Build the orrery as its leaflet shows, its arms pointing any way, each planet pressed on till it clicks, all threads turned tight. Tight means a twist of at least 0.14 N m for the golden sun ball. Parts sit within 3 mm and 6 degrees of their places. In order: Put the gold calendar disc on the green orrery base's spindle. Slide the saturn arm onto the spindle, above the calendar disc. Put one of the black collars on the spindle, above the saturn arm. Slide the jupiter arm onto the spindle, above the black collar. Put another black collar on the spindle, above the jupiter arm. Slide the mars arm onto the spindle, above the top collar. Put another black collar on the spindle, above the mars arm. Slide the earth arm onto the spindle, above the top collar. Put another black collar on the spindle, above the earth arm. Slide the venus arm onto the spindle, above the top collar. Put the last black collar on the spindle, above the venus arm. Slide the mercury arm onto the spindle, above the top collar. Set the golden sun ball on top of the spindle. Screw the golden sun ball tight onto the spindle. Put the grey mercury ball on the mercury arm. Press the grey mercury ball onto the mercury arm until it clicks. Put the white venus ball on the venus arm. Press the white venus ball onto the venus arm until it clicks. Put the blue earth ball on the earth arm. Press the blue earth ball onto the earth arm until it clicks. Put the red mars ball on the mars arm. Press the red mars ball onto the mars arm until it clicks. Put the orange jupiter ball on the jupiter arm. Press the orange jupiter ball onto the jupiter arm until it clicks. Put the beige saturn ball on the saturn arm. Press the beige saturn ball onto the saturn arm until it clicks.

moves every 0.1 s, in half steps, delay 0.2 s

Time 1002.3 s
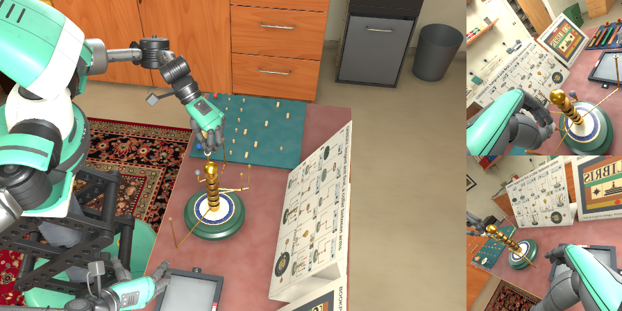C548 R439737377486548587597526501096t515488623i521606624m504606625r487607622l472604602e339700341 L475725457502599490423508564001t515462624i524447625m506445625r490459561l478460555e430715550

L503464487517500501500t500501500i500499500m500499500
L506454499t500504500i500494500m500495500r500500501l500500501
L522448521t500511501i500487500m500489501r500500502l500501502e507464501
L540452543t500512501i500486501m500488501r500501503l501501503
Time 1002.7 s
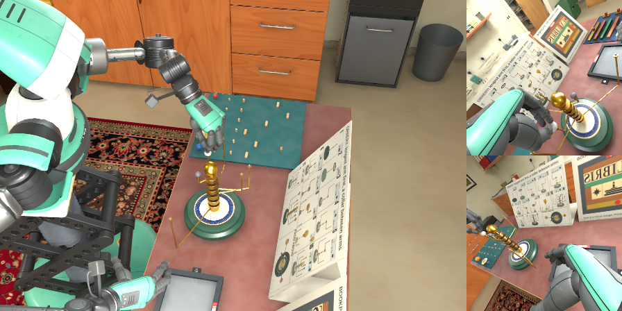C548 R439737377486548587597526501096t515488623i521606624m504606625r487607622l472604602e338700341 L475719455500600500424500564003t515463623i524446625m506444624r490459561l478460555e436708544

L543476564m500491501r500500502l501501503
L533508579i500495500r500500502
L509536583t500502500r500500502
L485556578l500500501
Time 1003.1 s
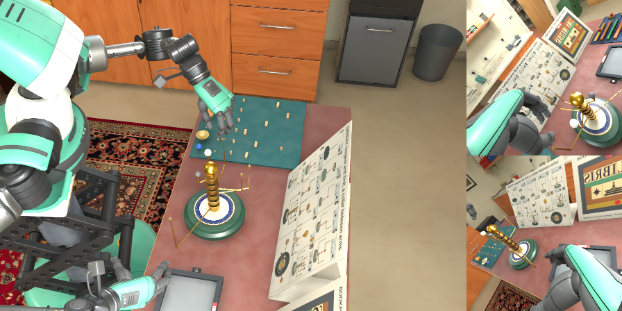C548 R439737377486548587597526501096t515488623i521606624m504606625r487607622l472604602e339699341 L482712465500600500423500564028t515474624i524432626m506432625r490460564l479461558e433706550

L467568569
L459570562
L453572557
L451574553
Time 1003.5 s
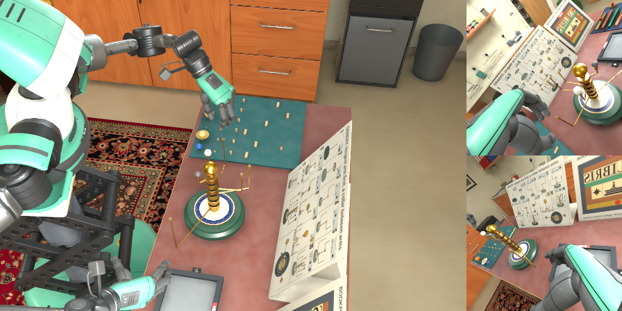C548 R439737377486548587597526501096t515488623i521606624m504606625r487607622l472604602e339699341 L479723481501600500423501564030t515476624i524431625m506431625r490460566l479461560e419713564

L449576549
L448576548
L446574546
L446574546
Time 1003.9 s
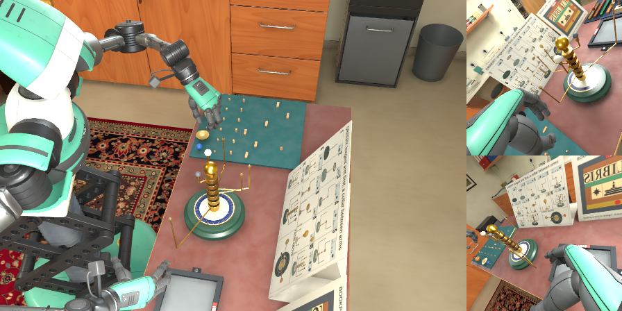C548 R439737377486548587597526501096t515488623i521606624m504606625r487607622l472604602e339699341 L468739492501600500423501564030t515476624i524431625m506431625r490460566l478461560e400714576

L450576542
L457574537499502502500
L478564523
L500552513
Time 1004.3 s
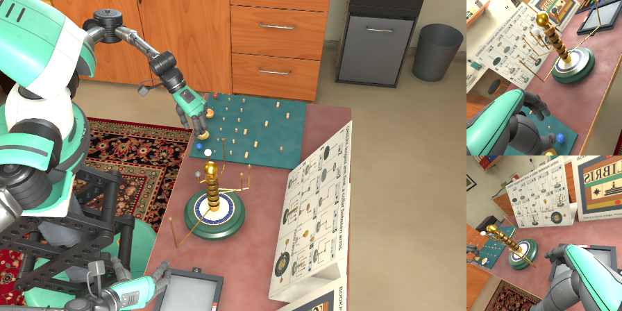C548 R439737377486548587597526501096t515488623i521606624m504606625r487607622l472604602e339699341 L457754502501600500424500565030t515476624i524431625m506431625r490460566l478461560e383707583

L507530504
hold
L500502500
hold
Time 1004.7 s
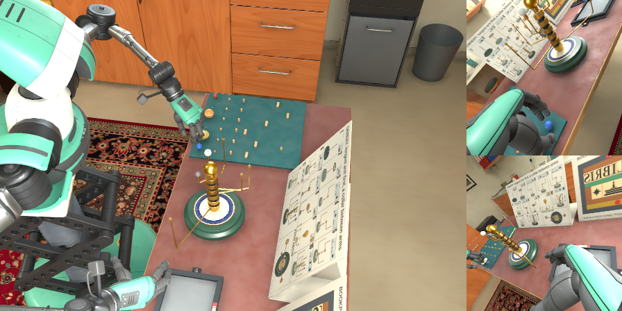C548 R439737377486548587597526501096t515488623i521606624m504606625r487607622l472604602e339699341 L456763504500600500424500565030t515476624i524431625m506431625r490460566l478461560e382708584

L503504500
L514516501
L529530503502498501500e518520494
L530538504e520520491
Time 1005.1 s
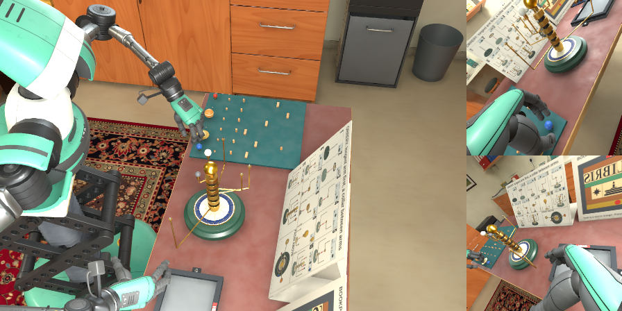C548 R439737377486548587597526501096t515488623i521606624m504606625r487607622l472604602e339699341 L456763504500600500424500565030t515476624i524431625m506431625r490460566l478461560e383709583

L524538502t500499500i500501500m500501500
L514536501t500496499m500502499
L504530501t500499500m500501500
L500518500t500496500i500501500m500502500
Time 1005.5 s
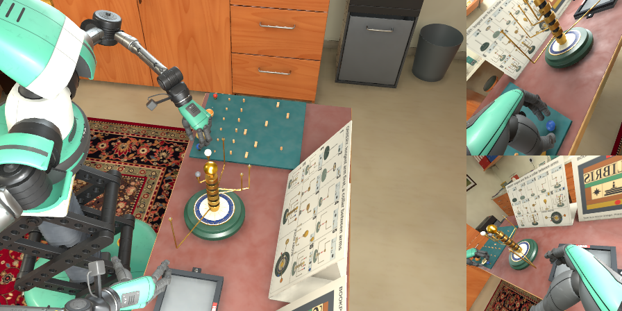C548 R439737377486548587597526501096t515488623i521606624m504606625r487607622l472604602e339699341 L462771505499600500423499564029t515475624i524431625m506431625r490460566l478461560e386714581

Lt501492499i499504499m500504499r500500497l500500498
Lt500501500i500500501m500499500r500500501l501500500
Li500499500m500498500r500500501
Lt499501501i500500501m500502501l500500501
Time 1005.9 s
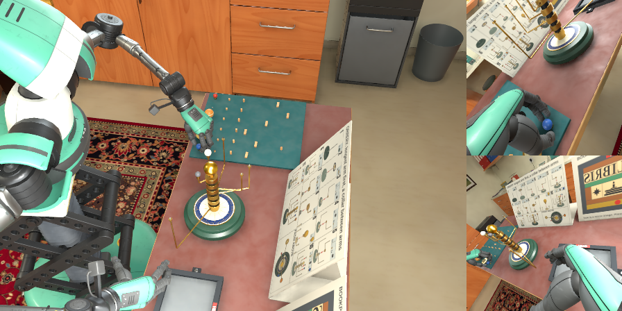C548 R439737377486548587597526501096t515488623i521606624m504606625r487607622l472604602e339699341 L462774505500600500423499564020t516469624i523434625m506434625r490460565l478461559e386714581

Li500505500
L500504500m500505500
Lt500495500i500506500m500506500
Li500506500m500505500
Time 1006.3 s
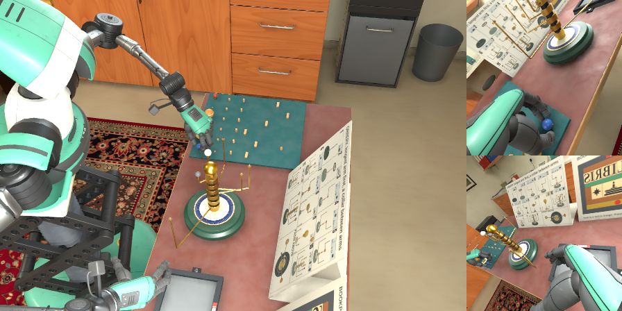C548 R439737377486548587597526501096t515488623i521606624m504606625r487607622l472604602e339699341 L462774505500600500423500564020t515471624i524435626m506436626r490460566l478461560e386714581

Lt500496500i500506500m500505500
Lt500499500i500502500m500501500
Lt501494498i499503498m500503498r500500499l501500499
Lt501489497i499505498m500504498r500500497l501500497
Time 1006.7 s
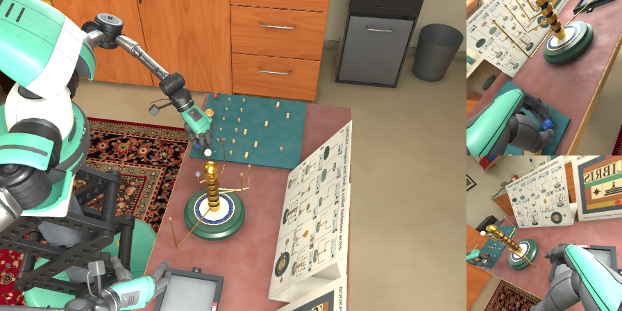C548 R439737377486548587597526501096t515488623i521606624m504606625r487607622l472604602e339699341 L462774505500600500423500564013t515469625i524440626m506440626r490460566l478461560e386714581

Lt501486495i499506497m500506497
L500498500t501488496r500500497
L501474498t501488496i499507497m499506497r500500497l501499497
L501448493i498507498
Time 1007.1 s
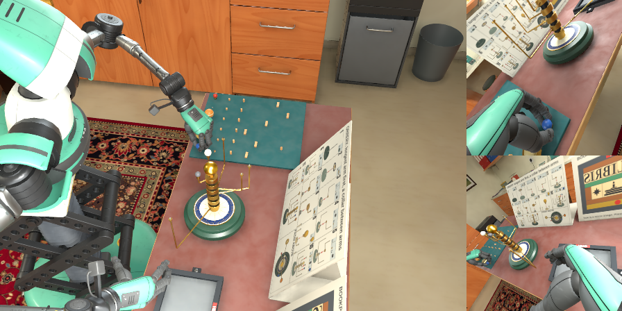C548 R439737377486548587597526501096t515488623i521606624m504606625r487607622l472604602e339699341 L462774505500600500423499564011t515467624i524440625m507441625r490460564l479461557e386714581

L502426476r500500497
L504414457m500506498r500500497l500500498
L509410445
L511414439500500500500r500499497l500500498
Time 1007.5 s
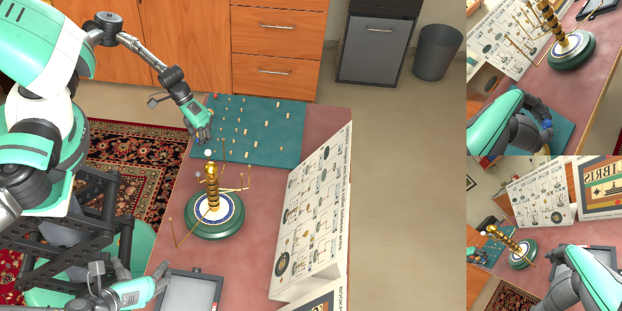C548 R439737377486548587597526501096t515488623i521606624m504606625r487607622l472604602e339699341 L462761501500600500423500564010t515466624i523440625m506441625r490460560l479460554e390714580

L515418437
L522420435
L528424432i499508498r500499499l500499499e594498443
L533432429e595488436
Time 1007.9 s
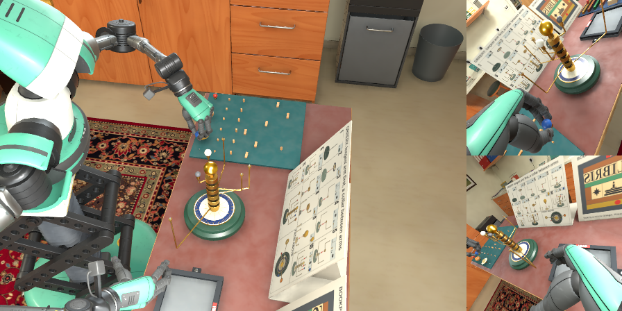C548 R439737377486548587597526501096t515488623i521606624m504606625r487607622l472604602e339699341 L465742488500600500423500564010t515466624i523440625m506441625r490459557l479460552e406717572

L541438425
L548444423r499499499l500499499
L554454422
L558464423
